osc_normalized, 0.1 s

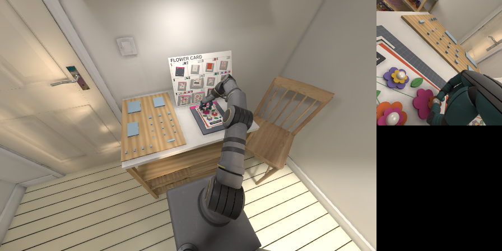R 548 -150 23, 1 4 -100, 16 99 4, 1, tips 15 28 90, 15 47 92, 6 37 56. Base. Head -18 50. Camera 13 134 578, 61 -20 -77, -31 -95 0

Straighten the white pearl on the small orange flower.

[0.003, -0.001, -0.006, 0.000, 0.000, 0.000, 0.99, 0.000, 0.000, 0.000, 0.000, 0.000, 0.000, 0.000, 0.000, 0.000, 0.000, 0.000, 0.000, 0.000, 0.000]
